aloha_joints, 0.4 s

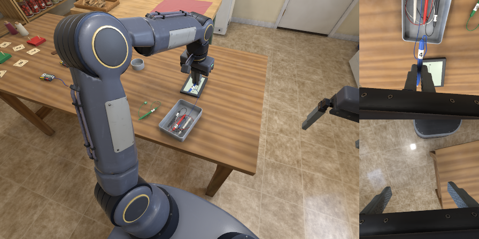R joints -11 8 7 89 -20 90 19, 403 -208 262, 0 0 -100, 0 100 0, 110. L joints -14 26 -7 83 -19 66 8, 532 208 163, 14 -1 -99, 8 100 0, 7. Torso joints 420. Camera 38 33 624, 52 26 -81, 45 -89 0
[-0.236, 0.456, -0.128, 1.445, -0.326, 1.157, 0.135, 0.07, -0.189, 0.138, 0.116, 1.552, -0.349, 1.563, 0.326, 1.00, 0.420]

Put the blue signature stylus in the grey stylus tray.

[-0.206, 0.344, -0.160, 1.795, -0.373, 0.910, 0.166, 0.00, -0.189, 0.139, 0.116, 1.551, -0.349, 1.563, 0.326, 1.00, 0.420]
